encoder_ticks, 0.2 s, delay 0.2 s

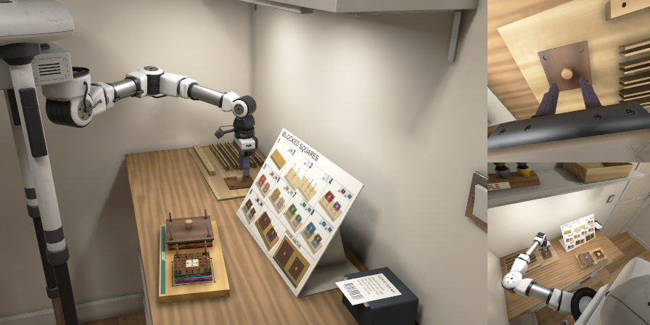R joints -34 92 99 96 89 81 136, 759 -121 58, 0 -1 -100, 29 96 -1, 40. Torso joints 648. Base. Camera -34 -1385 702, 49 78 -38, 85 -53 0
1657,3096,3171,3138,3056,2969,3590,40,648,0,0,2048

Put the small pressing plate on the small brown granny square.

1636,3102,3172,3182,3061,2967,3572,40,648,0,0,2048
